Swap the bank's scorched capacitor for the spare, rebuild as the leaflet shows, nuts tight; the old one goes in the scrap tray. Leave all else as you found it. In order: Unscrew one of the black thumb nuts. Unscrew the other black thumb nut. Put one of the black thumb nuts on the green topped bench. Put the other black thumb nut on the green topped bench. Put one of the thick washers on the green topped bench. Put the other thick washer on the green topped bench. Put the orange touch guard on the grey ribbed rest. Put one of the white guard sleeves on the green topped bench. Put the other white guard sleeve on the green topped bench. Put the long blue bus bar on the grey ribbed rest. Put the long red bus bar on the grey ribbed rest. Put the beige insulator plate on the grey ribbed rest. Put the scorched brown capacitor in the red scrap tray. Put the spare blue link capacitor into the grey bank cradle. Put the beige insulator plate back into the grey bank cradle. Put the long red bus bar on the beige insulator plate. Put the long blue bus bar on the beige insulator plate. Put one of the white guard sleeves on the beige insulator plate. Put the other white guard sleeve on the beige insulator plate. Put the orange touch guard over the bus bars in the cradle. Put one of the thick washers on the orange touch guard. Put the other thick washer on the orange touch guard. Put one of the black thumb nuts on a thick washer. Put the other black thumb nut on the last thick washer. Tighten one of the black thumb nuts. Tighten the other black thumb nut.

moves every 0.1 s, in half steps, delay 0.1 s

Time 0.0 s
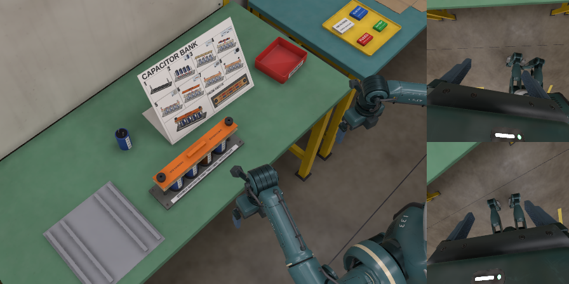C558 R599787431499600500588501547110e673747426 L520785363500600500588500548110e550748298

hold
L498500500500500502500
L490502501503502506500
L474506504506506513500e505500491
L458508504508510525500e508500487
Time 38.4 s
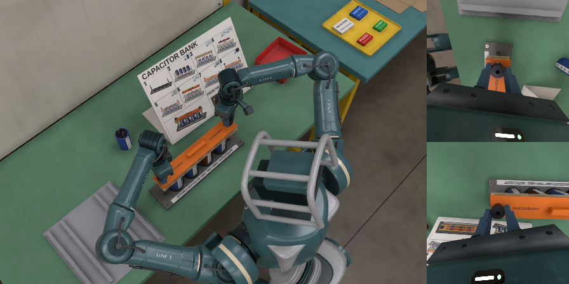C558 R503814463500600500468500405029e577764479 L448815409501600500426501567028e427771338

R502500500498384500500e494522513 L501500504501384504500e514474496
R502500500498382500500 L501500504501384504500
R502500500498382498500 L501500504503382504500
R502500500498382498500 L501500504503382504500e517472493
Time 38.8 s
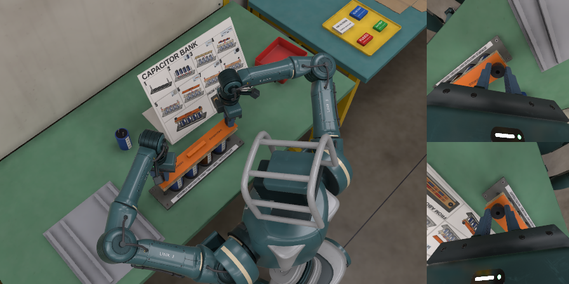C558 R503814462500600501554501416029e575770482 L448815409501600499401501485028e430766337

R502500500498384498500e495518509 L499500504501382504500
R502500500498384498500 L499500504501384506500
R502500500498382498500 L499500504501384506500
R502500500498382498500e493520509 L498500502501382506500e522470499
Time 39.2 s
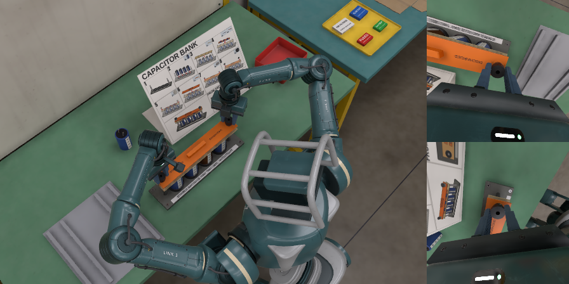C558 R503814462499600501599501489029e574775484 L449815409502600500449501414028e434760336

R502500500498382498500 L498500502499382506500
R502500500498382498500 L496500503499384504500
R502500500498384498500e493516505 L496500503499384504500
R502500500500384498500e498496498 L498500500499382504500e517482504
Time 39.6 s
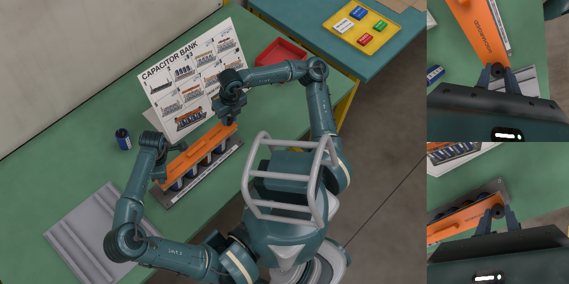C558 R503814462499600500571501570029e573779486 L449814409501600501535500406028e438754335

R502500500500382498500 L498500500499382504500
R502500500500390498510e494508503 L498500500500390502510
R502500500500432498508 L498500500500432502508
hold
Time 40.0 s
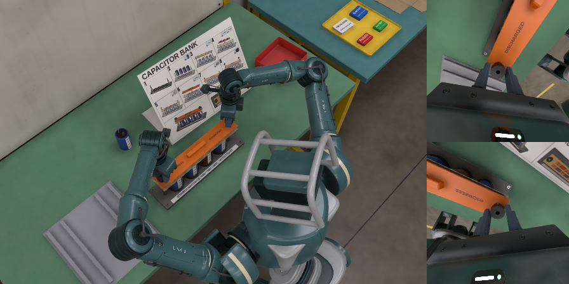C558 R504814462499600500506500600038e572780486 L448814410500600501589500455037e442750335

L500500500498496500500
R498500500500500500500
hold
hold
R500500500500550500500 L500500500500552500500
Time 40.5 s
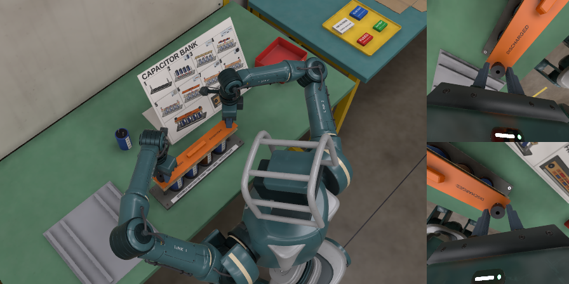C558 R504814462500600500504500600037e572780486 L448814410500600500590500456036e442750336

R500500500500600500500 L500500500500600498500
R500500500502616500500e509476491 L500500500500616498500
R500500500502618500500 L500500500500618498500e478528501
R500498500500618500500 L500500500500618498500
